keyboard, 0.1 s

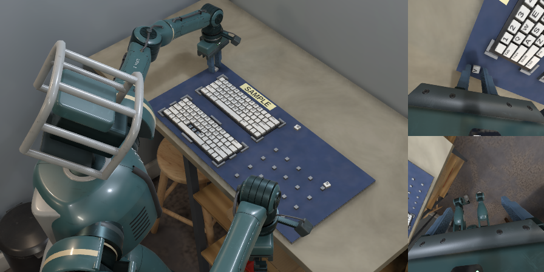R 36 1107 699, 0 100 0, -5 0 -100, 110. L -62 1368 1621, 0 100 0, -64 0 -77, 24. Base. Camera 1395, -5 72 69, 100 7 0

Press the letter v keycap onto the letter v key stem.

-
